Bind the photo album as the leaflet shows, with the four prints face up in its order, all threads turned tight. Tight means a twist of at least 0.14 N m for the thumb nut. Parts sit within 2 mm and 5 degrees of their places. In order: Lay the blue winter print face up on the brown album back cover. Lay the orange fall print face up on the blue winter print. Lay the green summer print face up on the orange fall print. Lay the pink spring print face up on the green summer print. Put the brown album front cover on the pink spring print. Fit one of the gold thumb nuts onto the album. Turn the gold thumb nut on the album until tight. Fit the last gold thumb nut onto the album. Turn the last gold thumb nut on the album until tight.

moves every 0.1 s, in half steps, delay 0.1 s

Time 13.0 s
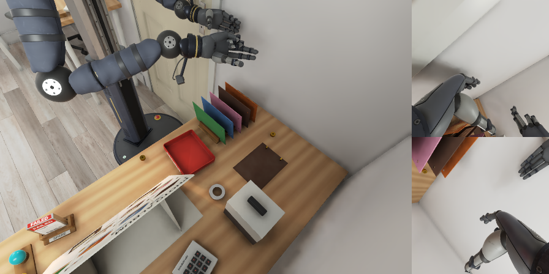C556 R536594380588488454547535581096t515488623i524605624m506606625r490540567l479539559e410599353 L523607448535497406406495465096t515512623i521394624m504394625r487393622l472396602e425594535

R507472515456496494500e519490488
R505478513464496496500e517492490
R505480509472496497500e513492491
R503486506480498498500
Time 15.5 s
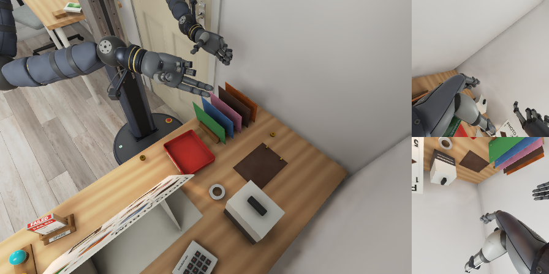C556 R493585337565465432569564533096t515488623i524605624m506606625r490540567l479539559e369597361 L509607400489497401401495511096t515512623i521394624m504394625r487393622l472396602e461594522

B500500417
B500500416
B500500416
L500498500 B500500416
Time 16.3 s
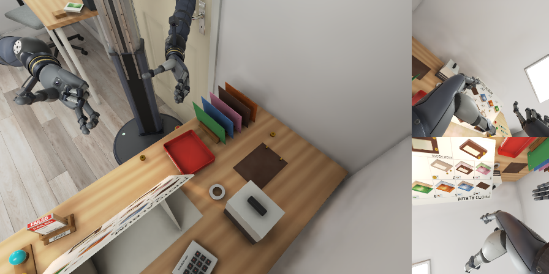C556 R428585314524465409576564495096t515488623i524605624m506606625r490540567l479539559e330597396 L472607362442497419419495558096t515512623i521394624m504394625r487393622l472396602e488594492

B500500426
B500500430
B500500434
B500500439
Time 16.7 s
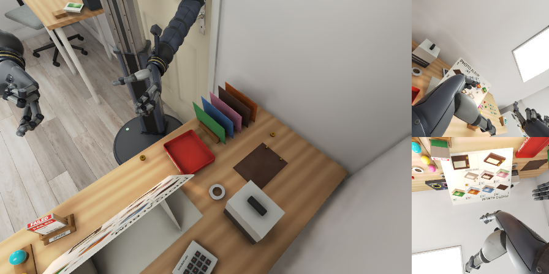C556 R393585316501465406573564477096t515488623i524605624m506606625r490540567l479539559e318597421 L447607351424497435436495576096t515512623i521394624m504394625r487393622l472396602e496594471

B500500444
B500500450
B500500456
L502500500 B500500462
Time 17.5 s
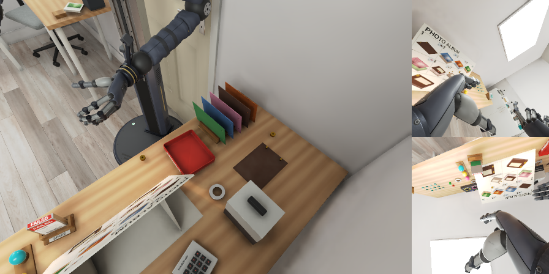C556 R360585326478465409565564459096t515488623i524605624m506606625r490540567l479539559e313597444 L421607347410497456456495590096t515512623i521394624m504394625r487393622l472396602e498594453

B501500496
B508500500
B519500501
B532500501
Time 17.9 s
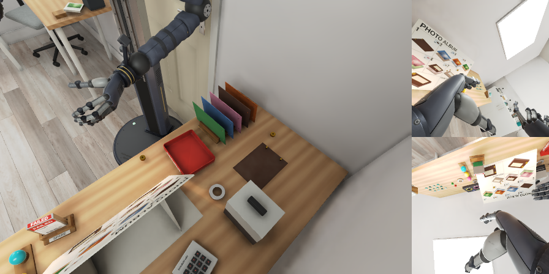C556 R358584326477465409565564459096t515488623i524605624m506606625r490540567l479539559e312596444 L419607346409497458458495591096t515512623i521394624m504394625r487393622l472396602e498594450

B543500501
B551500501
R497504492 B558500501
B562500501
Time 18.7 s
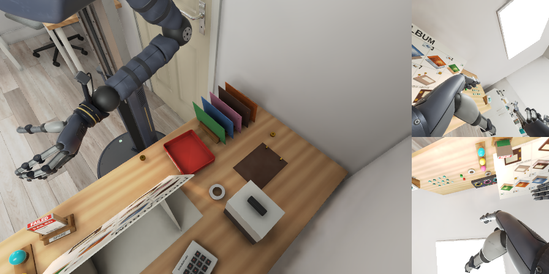C556 R341585284477465409565564459096t515488623i524605624m506606625r490540567l479539559e295596402 L403607304410497457458495590096t515512623i521394624m504394625r487393622l472396602e481594409

B548500501
L503498506 B539500501
B528500501
B516500500
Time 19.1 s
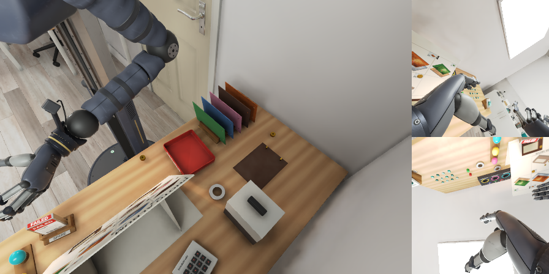C556 R334585263477466409565564460096t515488623i524605624m506606625r490540567l479539559e288596382 L395607283410497457457495590096t515512623i521394624m504394625r487393622l472396602e474594389

B506500501
B500500505
B499500511
B500500519
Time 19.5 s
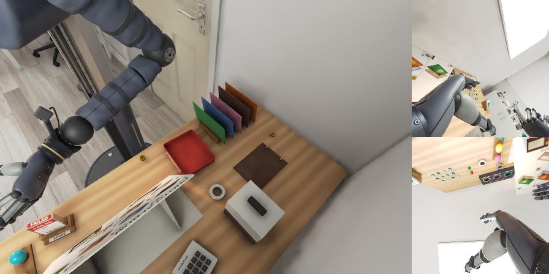C556 R333585259478465409565564460096t515488623i524605624m506606625r490540567l479539559e286596377 L394607280410497457457495590096t515512623i521394624m504394625r487393622l472396602e472594386

B500500526
R501502494 B500500533
B500500539
B500500546
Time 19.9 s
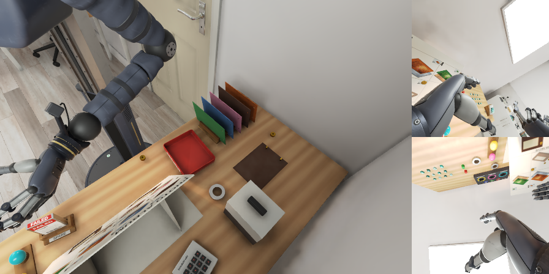C556 R345585254486465407568564466096t515488623i524605624m506606625r490540567l479539559e288596366 L404607281414497449449495586096t515512623i521394624m504394625r487393622l472396602e472594394

B500500551
R502500500 L502500500 B500500556
B500500561
B500500566
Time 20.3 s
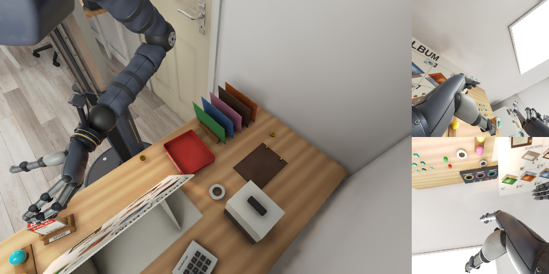C556 R363585250499465406572564475096t515488623i524605624m506606625r490540567l479539559e291596354 L418607284422497438438495578096t515512623i521394624m504394625r487393622l472396602e470594404

L502500502 B500500570
B500500574
B500500577
R502500502 B500500580
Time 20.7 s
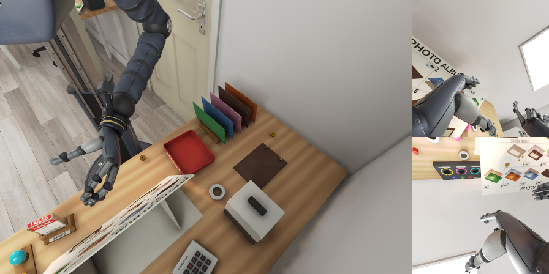C556 R397585247521465409576564493096t515488623i524605624m506606625r490540567l479539559e303596329 L442607294439497421421495561096t515512623i521394624m504394625r487393622l472396602e463593425

B500500582
B500500584
B500500584
B500500585
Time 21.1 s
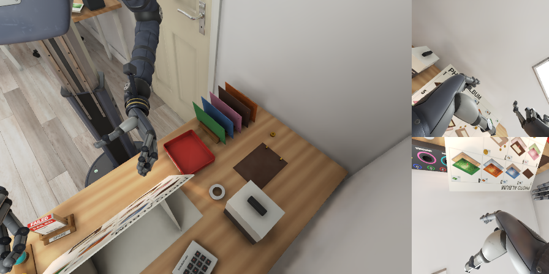C556 R431585254543465417576564512096t515488623i524605624m506606625r490540567l479539559e321597309 L464607310461497408408495539096t515512623i521394624m504394625r487393622l472396602e451593442

B500500585
B500500584
B500500582
B500500580
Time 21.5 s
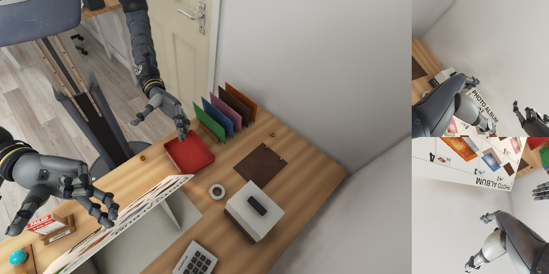C556 R460585266561465428571564529096t515488623i524605624m506606625r490540567l479539559e337597297 L479607328482497402402495518096t515512623i521394624m504394625r487393622l472396602e440593453

B500500578
B500500574
B500500570
B500500566
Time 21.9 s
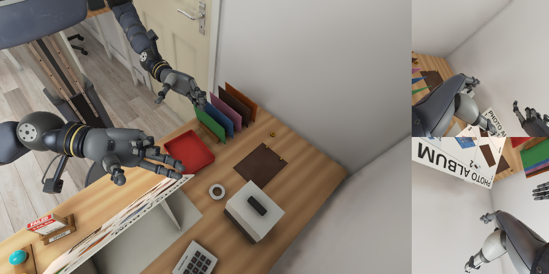C556 R489585289577465447561564546096t515488623i524605624m506606625r490540567l479539559e365597286 L491607353508497400400495492096t515512623i521394624m504394625r487393622l472396602e419593464

B500500562
B500500557
R498500498 L500500498 B500500552
B500500546
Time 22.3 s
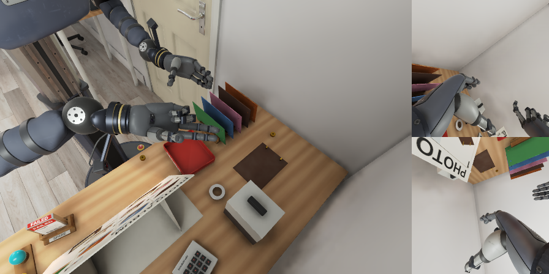C556 R505585308586465462551564557096t515488623i524605624m506606625r490540567l479539559e383597283 L496607372526497404404495474096t515512623i521394624m504394625r487393622l472396602e404593468

B500500539
B500500532
B500500526
B500500520
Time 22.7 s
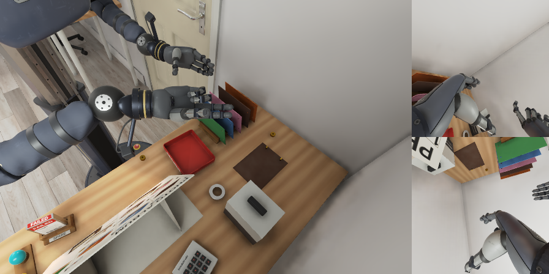C556 R513585320589465471545564562096t515488623i524605624m506606625r490540567l479539559e391597283 L497607383536497407407495464096t515512623i521394624m504394625r487393622l472396602e397594469

B500500513
R498500498 L500500498 B500500506
hold
hold
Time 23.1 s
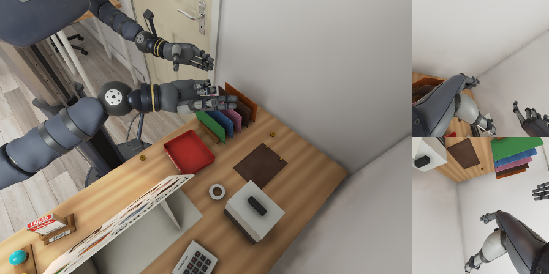C556 R515585326590465475543564564096t515488623i524605624m506606625r490540567l479539559e396596283 L497607388540497409409495460096t515512623i521394624m504394625r487393622l472396602e394594469

hold
hold
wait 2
Li501500500m501500500r500516501l500505502
Li502500500r500543492l502529507
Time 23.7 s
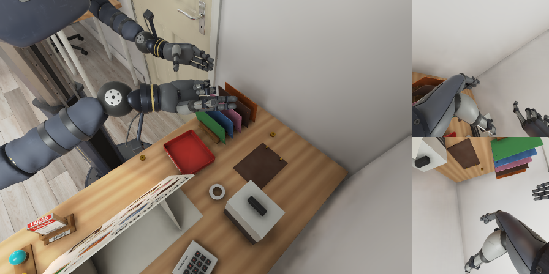C556 R515585326590465475543564564096t515488623i524605624m506606625r490540567l479539559e395596283 L497607388540497409409495460096t515512623i521394624m504394625r487394622l472396602e394594469

Lm502500500r502562465l506558491
Li502500500r503548448l507559463
Ll505533455
Ll501507466
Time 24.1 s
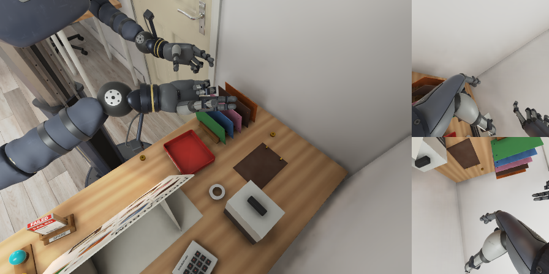C556 R515585326590465475543564564096t515488623i524605624m506606625r490540567l479539559e395596283 L497607388540497408409495460096t515512623i523395624m506394625r489456590l478454594e394594469

Ll500500489
Lr500500495l500500495
L502502496502502500500
L509504487508510499500
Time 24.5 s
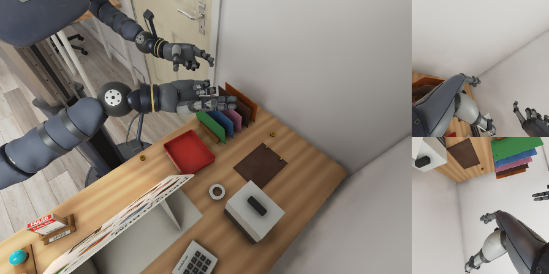C556 R515585326590465475543564564096t515488623i524605624m506606625r490540567l479539559e395596283 L497607387540497408408495460096t515512623i524395624m506394625r490460568l479462561e394594469

L521508476519520496500e552512521
L531512467529532491500
L540512462538542486500
L546508466546548481500e619504536
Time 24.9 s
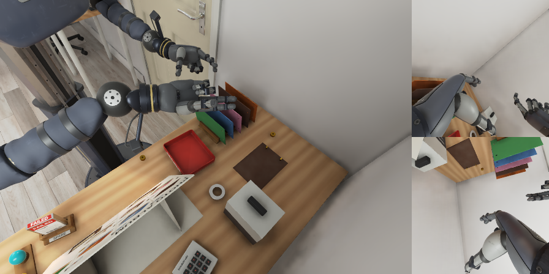C556 R515585325590465475543564564096t515488623i524605624m506606625r490540567l479539559e396597283 L500609382527508404404503473096t515512623i524395624m506394625r490460566l478461560e404596473

L547502475551552475500e627492537
L545492489551554471500e629478537
L544484504549552471500e623466535
L540476518543548470500e607456531
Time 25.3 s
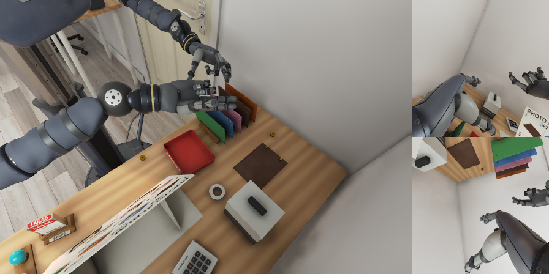C556 R515585325590465475543564564096t515488623i524605624m506606625r490540567l479539559e395596283 L510611377491546411405524522096t515512623i524395624m506394625r490460566l478461560e438592483

L534472524535540473500e586454527
L526474525526530479500e562460520
L514482518517520488500
L505490509509508495500
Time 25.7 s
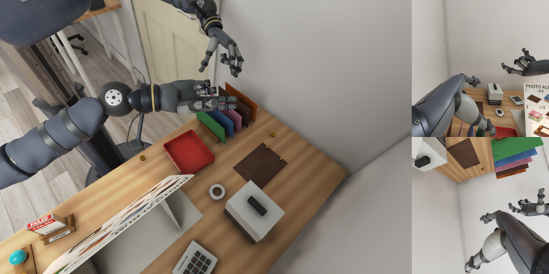C556 R515585326590465475543564564096t515488623i524605624m506606625r490540567l479539559e395596283 L516607382480566428419531551096t515512623i524395624m506394625r490460566l478461560e451585487

L502498502502502498500
hold
hold
R500500500498500500500t500501500i500499500m500499500 L498500498500500500500t500499500i500501500m500501500
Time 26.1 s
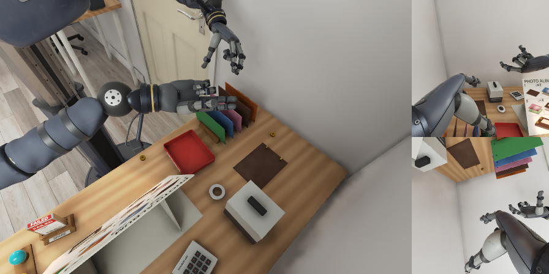C556 R515585326590465475543564564096t515488623i524605624m506606625r490540567l479539559e395596283 L517606384479570431422531555096t515512623i524395624m506394625r490460566l478461560e453584487

R498504504492502501500t500509501i500488501m500491500 L497502494502506496500t500491501i500512501m500509500
R495506506484504502500t500512501i500485501m500488500 L493504489507514491500t500489501i500515501m500512500
R493510509475506506500t500514501i500487500m500488500 L491506485512522485500t500485501i500513500m500512500
R491512511469508505500t500511500i500488500m500488500 L492506483514526481500t500487500i500511500m500512500
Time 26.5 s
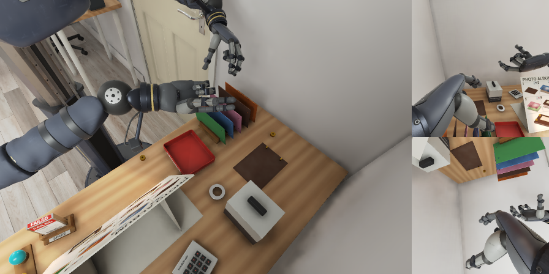C556 R515586326590464476543569559086t515495624i524595625m506599625r490540567l479539559e396596283 L516606382478572434426532560086t515505624i524405626m506402625r490460566l478461560e455584487

R491512511465508505500t500511500i500488500m500488500 L492508483514528481500t500487500i500512500m500512500
R491512513465508507500t500513500i500487500m500488500 L489508485514530483500t500486500i500513500m500512500
R491512513467508507500t500513500i500488500m500488500 L489506485512530481500t500487500i500512500m500512500
R491514513467508505500t500511500i500488500m500488500 L491504487512530481500t500489500i500512500m500512500
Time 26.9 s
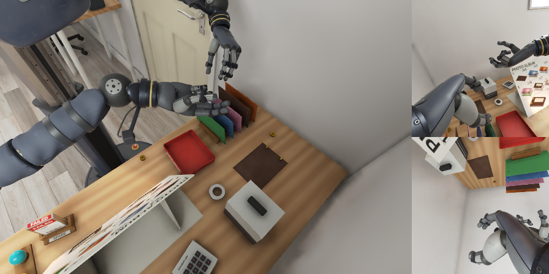C556 R513588329590463480543582537057t515510624i524579625m506584625r490540567l479539559e398597284 L514608379476581447445533577055t515489624i524420625m506416625r490460566l478461560e461584483

R491514511465508505500t500510500i500488500m500488500 L493504489512530481500t500491500i500512500m500512500
R491512513465508507500t500509500i500495500m500488500 L495504491510530481500t500491500i500511500m500512500
R491512513467508507500t500510500i500495500m500495500 L495504493510528483500t500490500i500506500m500510500
R491512513467508507500t500504500m500495500 L495502493510528483500t500497500i500503500m500505500
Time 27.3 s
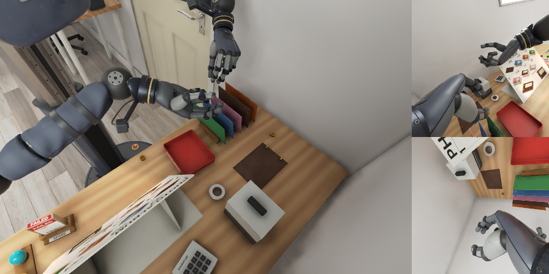C556 R510592332591462485540591509027t515524625i524566625m506567626r490540567l479539559e401598288 L512610377478590461472532590025t515474625i524436626m506433626r490460566l478461560e469583478

R491514511467510505500t500504500 L494500495510530481500t500496500m500503500
R491512511467508505500t500503499i500498499m500497499r500500499 L496500496510532481500t500498499i500502499m500502499
R491512513467508507500t501510497i499495498m500494498r500500497l500501498 L498500498510532483500t501490497i499505498m500505498r500499498l501499498
R491512511465508507500t500501500i500501500m500499500r500500499l500501500 L500498500508530483500t500498500i500501500m500501500r500499500l501500500
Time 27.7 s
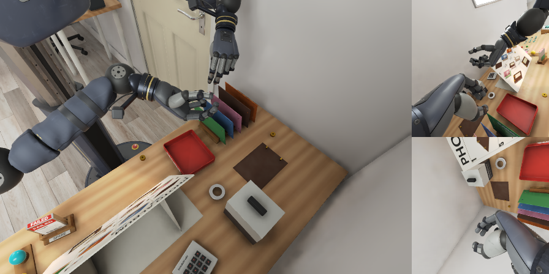C556 R509594335592462488537592487019t515529624i524563625m506564625r490540567l479539559e403599291 L512610377483594471494528596017t515470624i524438625m506437625r490460566l478461560e473582475

R491514513465508505500i500502501l500500501 L502496502508530483500t500493498i499503499m500503499r500500499l500500499
R491514513467508505500 L500496502510532483500t501490497i499505499m500505498r500500497l500500497
R489512513467508505500 L502496504508532483500t500503501i500498501m500498501r500500501l500500501
R489512511467508507500 L504494504508532485500
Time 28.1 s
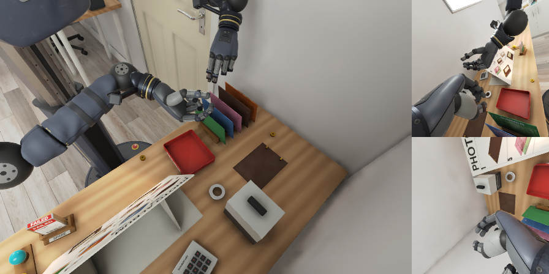C556 R506597338593463493531586458017t515531624i524564625m506563625r490540566l479539560e406601296 L512610378491598482524519595001t516460621i523444624m506443623r490460564l479461557e480580470

R491512511467510507500 L503494506508532485500r500500502l500500502
R491512513467508505500 L505492507508532485500r500500501
R491512513465508505500 L507492509508532485500
R491512513467508505500 L507490509508532485500
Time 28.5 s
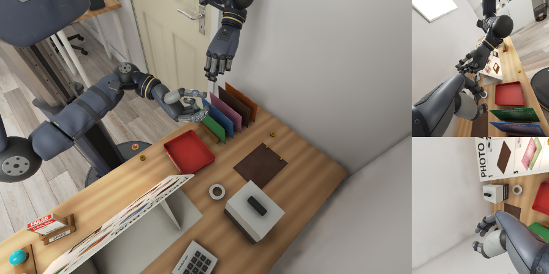C556 R504600341594466496524573436018t515531624i523564626m506563625r490540566l479539560e408602300 L513609379499599489548510587015t515468624i523439626m506438626r490460566l479461559e485577467

R493510509473508505500 L507488511507532487500
R495508508479506504500 L509488511507532487500
R495506506488502503500 L509490509507528489500
R498502502492502501500 L507492507507520493500
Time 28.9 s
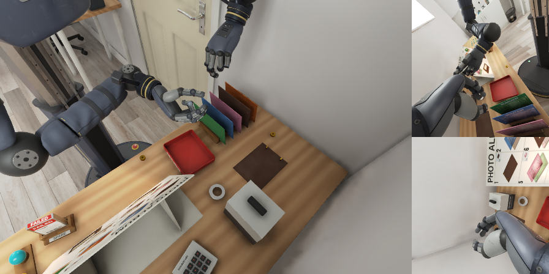C556 R503602343595468498519560422018t515531624i523564626m506563625r490540566l479539560e409603302 L516606382508600494568499573015t515468624i523439626m506438626r490460566l479461559e489574463

R498500500 L504494504504512496500
L502496502502508496500
L500498502500504498500
hold
